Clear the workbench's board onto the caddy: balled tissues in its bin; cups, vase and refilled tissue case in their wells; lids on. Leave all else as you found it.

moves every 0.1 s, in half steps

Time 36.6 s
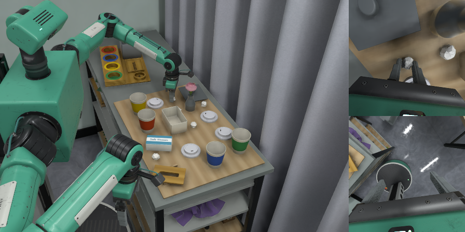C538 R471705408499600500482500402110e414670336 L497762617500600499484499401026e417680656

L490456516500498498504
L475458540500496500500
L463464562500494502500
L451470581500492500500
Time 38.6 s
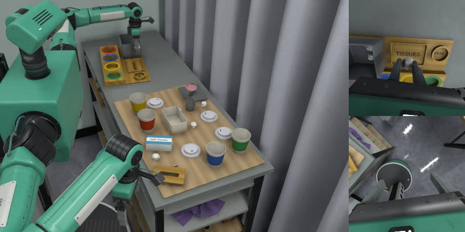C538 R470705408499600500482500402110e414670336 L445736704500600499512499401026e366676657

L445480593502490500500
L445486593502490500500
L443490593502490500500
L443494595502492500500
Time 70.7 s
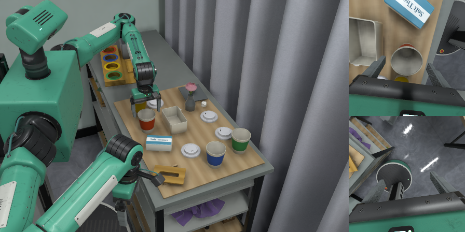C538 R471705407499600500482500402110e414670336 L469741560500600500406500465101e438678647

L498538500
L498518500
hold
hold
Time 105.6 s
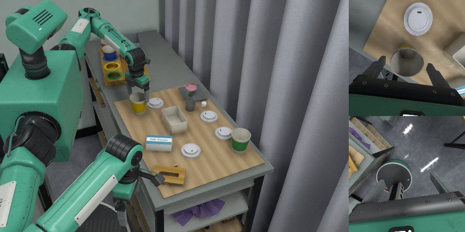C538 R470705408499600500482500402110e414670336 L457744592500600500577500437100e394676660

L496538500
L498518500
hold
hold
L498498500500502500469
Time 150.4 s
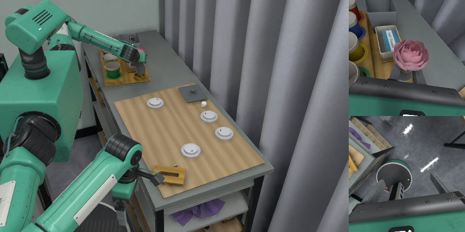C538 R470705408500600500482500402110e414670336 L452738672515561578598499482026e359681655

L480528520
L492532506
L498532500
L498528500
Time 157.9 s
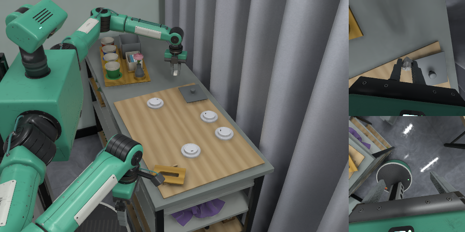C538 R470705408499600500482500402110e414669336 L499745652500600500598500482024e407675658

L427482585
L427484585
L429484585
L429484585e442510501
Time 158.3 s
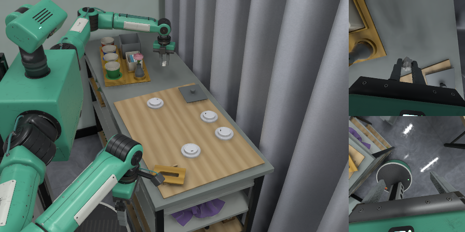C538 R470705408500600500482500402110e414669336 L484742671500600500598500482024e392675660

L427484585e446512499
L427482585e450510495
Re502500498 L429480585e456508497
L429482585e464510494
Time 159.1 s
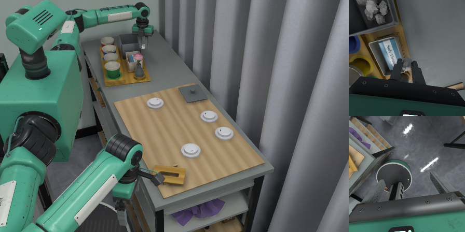C538 R470705408500600500482500402110e414670336 L453736707500600499598500482024e374679658

L429484585
L427488583
L429494581
L433502577502500502500
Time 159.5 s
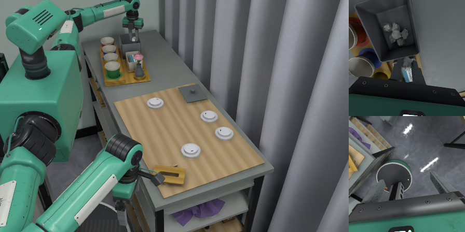C538 R470705408500600500482500402110e414670336 L438734725501600499598499482024e373678658

L451518557
L470540534
L486566514
L494582504
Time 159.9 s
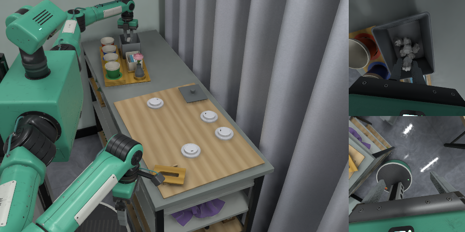C538 R470705408500600500482500402110e414670336 L431740734500600500598500482024e377678659

L498570500
L500548498
L498522498
hold
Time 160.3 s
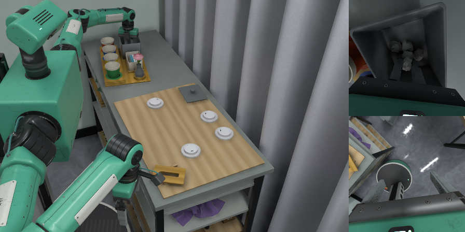C538 R471705408499600500482500402110e414670336 L431754734500600500598500482024e380678659

hold
hold
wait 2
L500496496
L500496494
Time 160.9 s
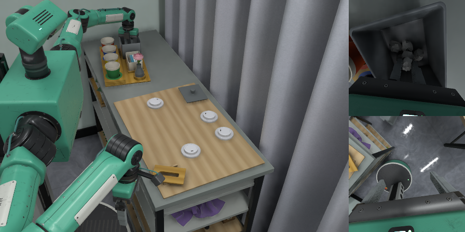C538 R470705408499600500482500402110e414670336 L431754734500600500598500482024e380678659

hold
hold
hold
L498496498500500500510
L498492498
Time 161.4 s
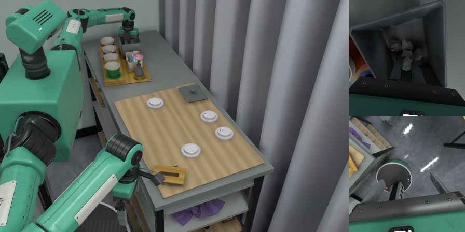C538 R470705408499600500482500402110e414670336 L431754733500600500598500482033e379678659

L498474498e496508498
L498452498
L500426496
L500412490
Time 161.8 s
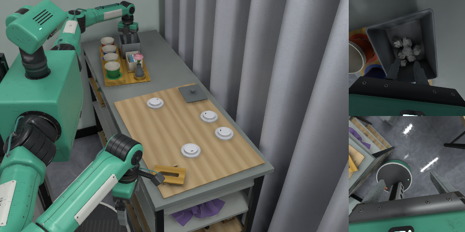C538 R470705408500600500482500402110e414669336 L431743733500600500598500482034e377679659

L508422472500506500500
L517442452500514500500
L525458426500522500500
L531468406498526500533
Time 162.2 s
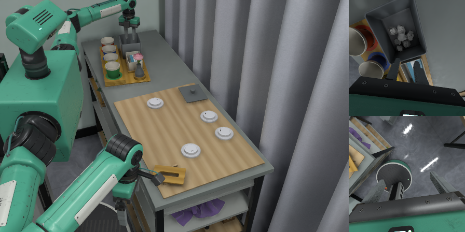C538 R470705408499600500482500402110e414669336 L435731722500600500596500470035e370679657

L533470396498528500500e464512492
L535470396498530500500e472514492
L535470396498530500500
L535472396498530500500
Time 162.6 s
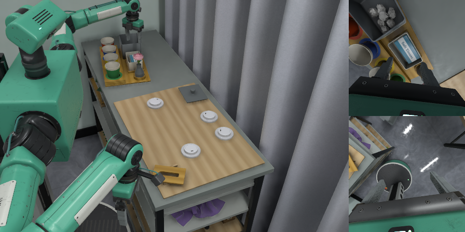C538 R470705408499600500482500402110e414669336 L443725700500600500587501451067e363681656

L535476394498530500500
L535480394498530500500
L535488394498530500500e508502502
L535494392498530500500e514504504
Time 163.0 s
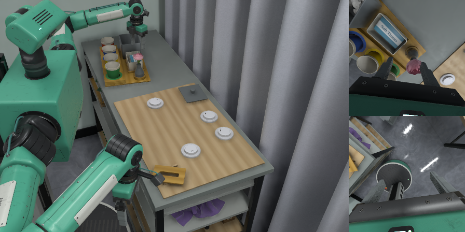C538 R470705408499600500482500402110e414669336 L451722679499600501574501433067e362681655

L537498392498532500500
L537500392498532500500
L537502392498530498500
L535510394498530500500
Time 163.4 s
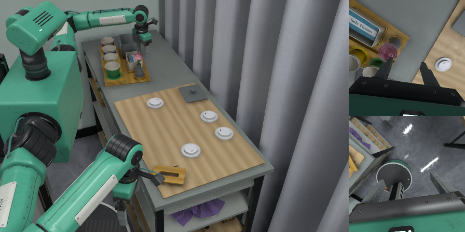C538 R471705408500600500482500402110e414670336 L459723657500600501557501418067e366680657

L533526400498528500500
L531544406498526500500
L529552408498526500500
L529554408498526500500
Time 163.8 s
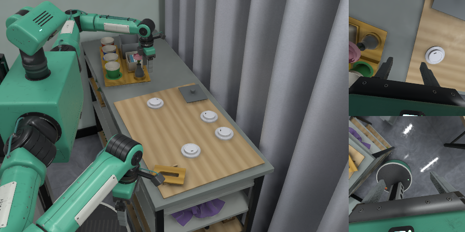C538 R470705408499600500482500402110e414670336 L466732637499600500540500408067e375678659

L529554410500526498500
L529556410500526498500
L529554410498526500500
L527552414498524500500e580494499
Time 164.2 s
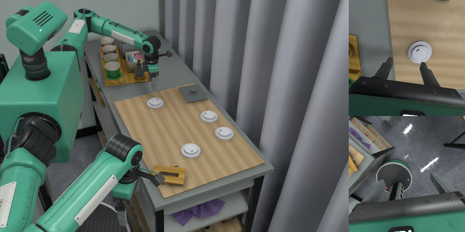C538 R470705408500600500482500402110e414670336 L473744618499600500522500402067e389677660

L523542432500520500500e568494499
Re500494502 L515528452500514498500e552494497
L506514474500508498500
hold
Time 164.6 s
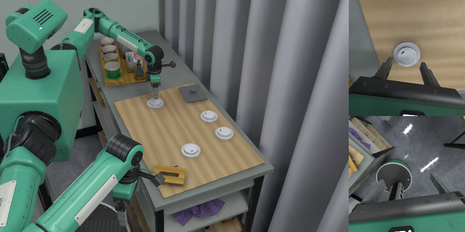C538 R471705408499600500482500402110e414669336 L476750609500600501513501401067e400676659

hold
hold
hold
L498500500
L498508500
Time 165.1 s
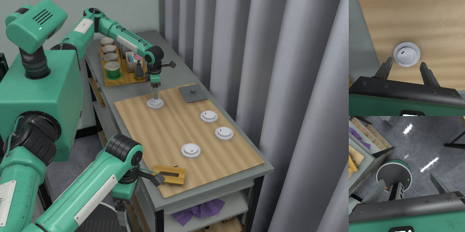C538 R470705408499600500482500402110e414669336 L476750609500600500513500401067e400676659

L498524500
L498538500498500500500
L498548500
L498546502
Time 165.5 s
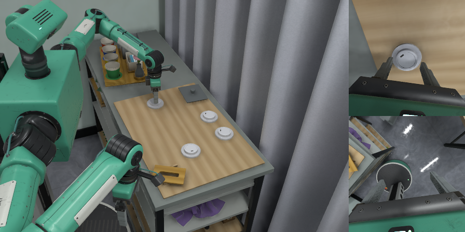C538 R470705408499600500482500402110e414669336 L476757609500600499513499401067e401677659

L496536502
L496522500500500500497
L498510498500500500496
hold
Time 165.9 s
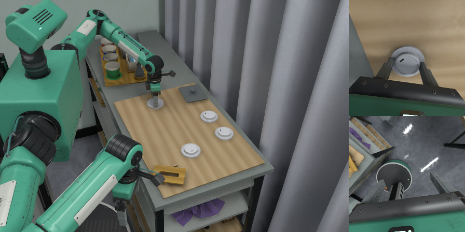C538 R470705408500600500482500402110e414669336 L476762610500600500514500401062e403678659

L500502498500500500497
hold
L500502500500500500497
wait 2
L498492500
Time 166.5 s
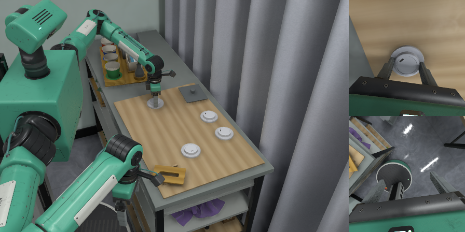C538 R470705407500600500482500402110e414669336 L476762610500600500514500401059e403678659

L498472502
L490448514
L476434536
L465430556
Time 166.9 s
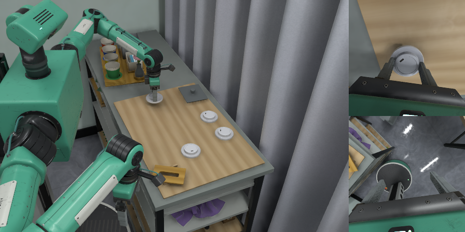C538 R471705408499600500482500402110e414669336 L474754613500600500513500401058e396677660

L457430569500500500497e412500501
L453434575500500500496e410508495
L453434575500500500508e414512491
L455434575e424512489
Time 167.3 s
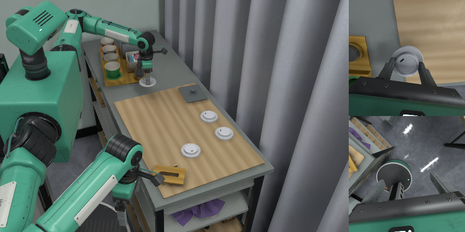C538 R470705408499600500482500402110e414670336 L464739628500600499513499401056e377678659

L455434575500500502508e432512489
L453436575e442514487
L453436575e448516487
L451444579
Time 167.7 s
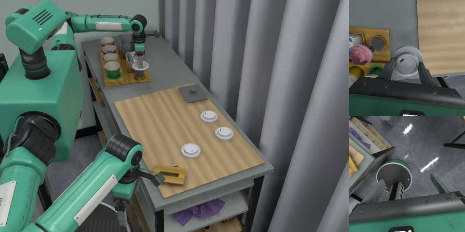C538 R470705408499600500482500402110e414669336 L455726644500600499513499401055e363681656

L449458585
L445474589
L443490593e458512483
L443498593e460516483
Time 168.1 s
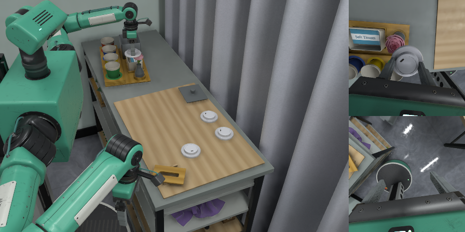C538 R470705408500600500482500402110e414669336 L443720663500600499513499401055e353683652

L443500593e466506486
L441504593e468482488
L443508593
L443514591
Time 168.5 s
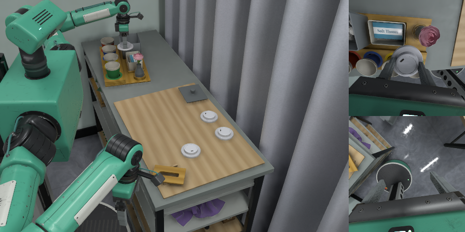C538 R470705408500600500482500402110e414669336 L431721683500600499513499401055e347681650

L443520591
L443524591
L445526591502500500508e500500500
L445524589e508504504
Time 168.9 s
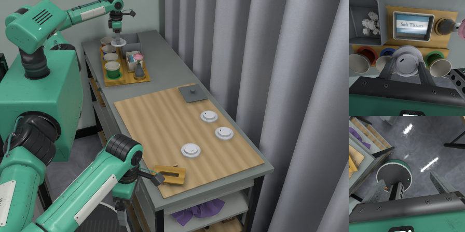C538 R470705408500600500482500402110e414669336 L421725700500600498513498401055e345681649

L447524589e516502508
L453520577e514500506
L461516559
L476508536
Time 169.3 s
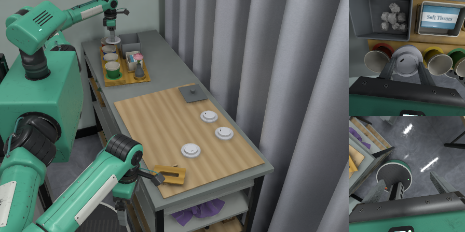C538 R470705408499600500482500402110e414670336 L409731719500600498513498401054e348681650

L490502514
hold
L500498498502500502500
hold
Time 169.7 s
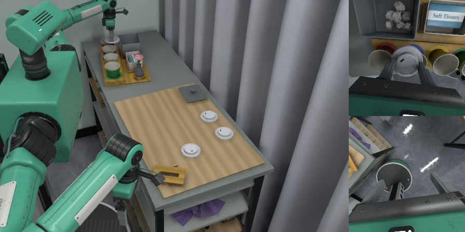C538 R470705408499600500482500402110e414670336 L408731721500600499513500401054e349681651

hold
L488500514504500502500
L476502532510500506500
L463506552518500510500
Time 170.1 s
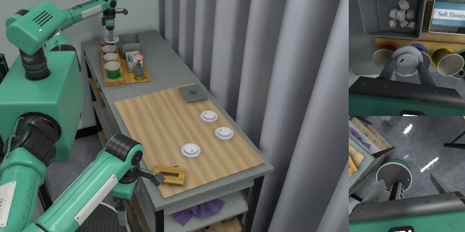C538 R470705408499600500482500402110e414670336 L406732724497600503513503401054e349680651

L459508561522500512500
L465514552518500510500
L478520534512500506500
L488520516
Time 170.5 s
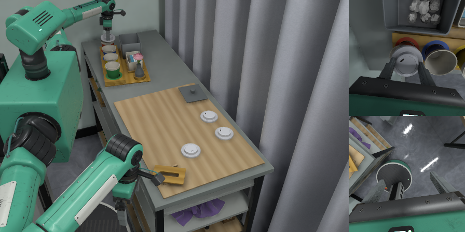C538 R470705408499600500482500402110e414670336 L400736735490598514513516402054e351679652

L494518504
L492510508
L486504516498500498508
L488504514488500492508
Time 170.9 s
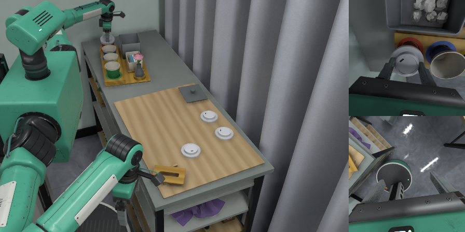C538 R470705408499600500482500402110e414670336 L398739737490598515513516402057e352679652

L494508506478500486508
L500508498478500486508
L500508494484500490500
L500502494492500496508
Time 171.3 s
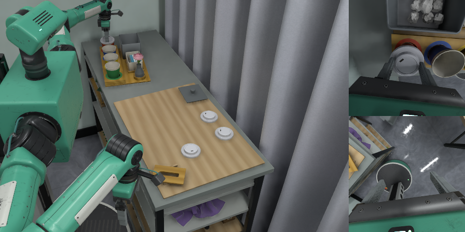C538 R471705408499600500482500402110e414670336 L398741738499600502513502401059e358680654

L498500496
hold
hold
L498508498500500500508
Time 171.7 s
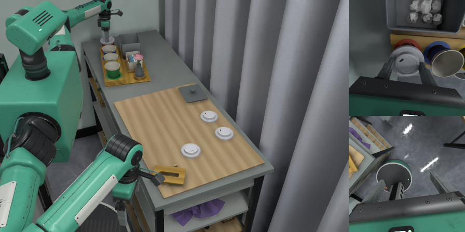C538 R470705408500600500482500402110e414670336 L398741738500600500513500401059e358680654

L498516496
L496522496
L496528496
L496530498
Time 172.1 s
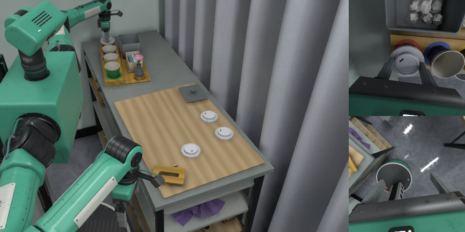C538 R470705407500600500482500402110e414670336 L398741738500600502513502401060e358681654

hold
hold
L496514500
L496502500496500502514
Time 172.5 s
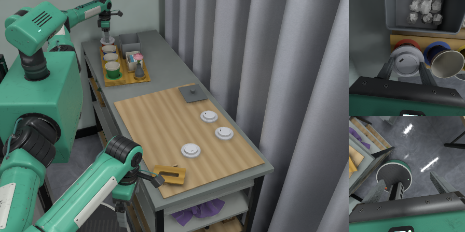C538 R470705407499600500482500402110e414670336 L398741738500600501513501401060e358681654

L496498500
L496494498
L498476494
L504458490e496500500
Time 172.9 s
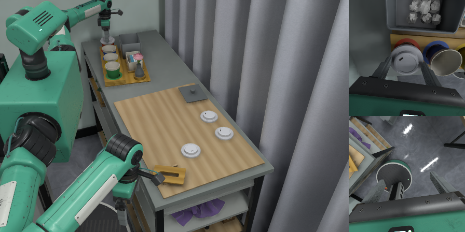C538 R470705408499600500482500402110e414670336 L398738738499600499513500401074e358680654

L518454474
L537460456
L553470439
L567476425500500498497
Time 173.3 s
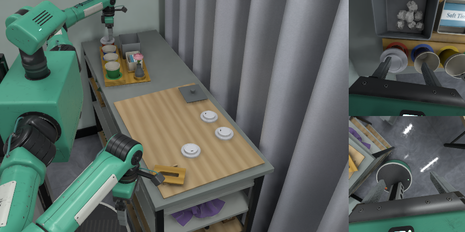C538 R470705408499600500482500402110e414670336 L407731728499600500513500401074e354680653

L573480417
L575480415498500500497
L575480417e500504498
L575480417e508506502
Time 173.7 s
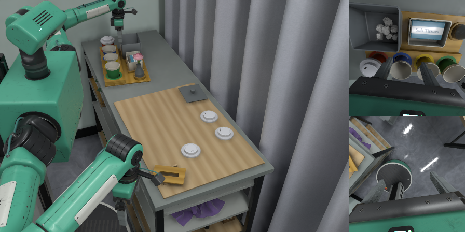C538 R471705408499600500482500402110e414670336 L423727711499600500513500401067e352680652

L573480417e512502504
L573480417e518500506
L575482417500500498500
L575482417
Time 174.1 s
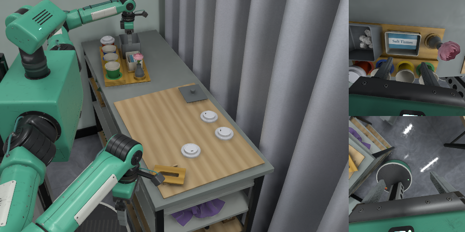C538 R470705408500600500482500402110e414669336 L439723694499600500513501401067e356680654

L575488417
L575494417
L573498417
L573500417
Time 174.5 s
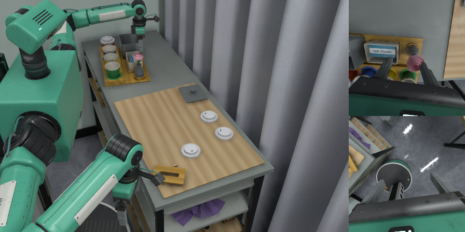C538 R470705408499600500482500402110e414669336 L455722676499600500513501401067e364678656

L573506417
L573514417
L573520419
L571522419
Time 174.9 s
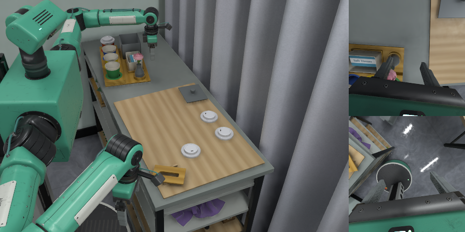C538 R470705408499600500482500402110e414669336 L470725661499600500513500401067e377676659

L571522419
L571522419
L573522419498500498500
L571524419
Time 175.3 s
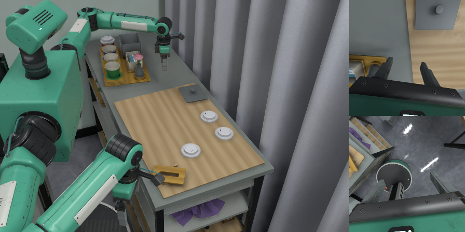C538 R470705408499600500482500402110e414669336 L485731644499600500514500401067e394675660

Re502500502 L571524419e590494491
L571524419e594492485
L573520421
L571524419
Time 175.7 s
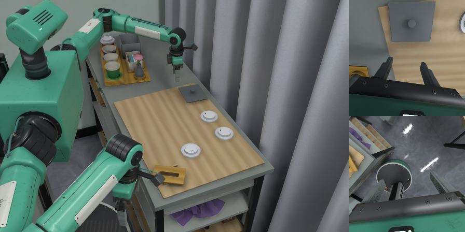C538 R471705408500600500482500402110e414670336 L503737625499600500514500401067e413674657

L571524419
L571522421
L571522421
L571522419e597502453
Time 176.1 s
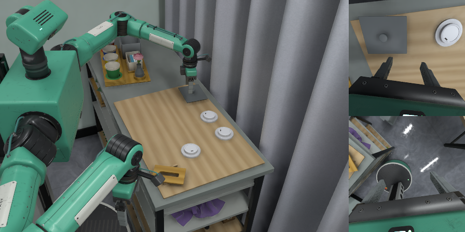C538 R471705408500600500482500402110e414670336 L519742609499600499514500401067e433676650

L571524419
L571522421
L571524421
L569522425
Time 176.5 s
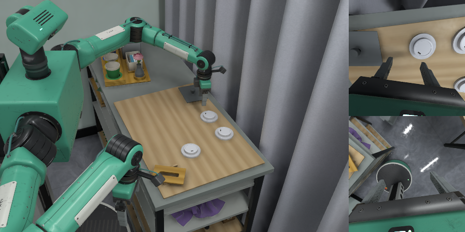C538 R471705407500600500482500402110e414670336 L533747594499600499514500401067e452678638

L555518439
L537512456e543504459
L518504478
L504498494
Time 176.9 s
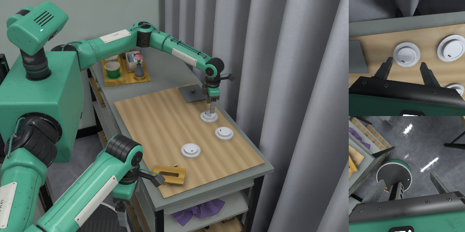C538 R471705407499600500482500402110e414670336 L542750584499600500514500401067e462679629

hold
hold
hold
hold
L496500502
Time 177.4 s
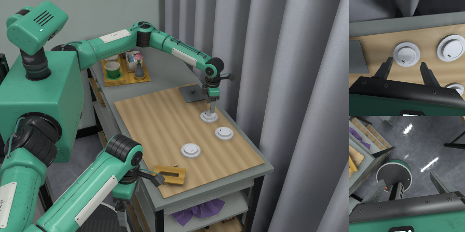C538 R471705407499600500482500402110e414670336 L542750584500600499514499401067e462679629

hold
hold
L498498502
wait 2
L498514500
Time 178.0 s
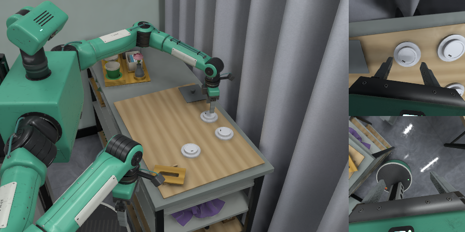C538 R470705407499600500482500402110e414670336 L542750584500600499514499401067e462679630

L498532500502500498500
L498544500
L498544500
L498540500
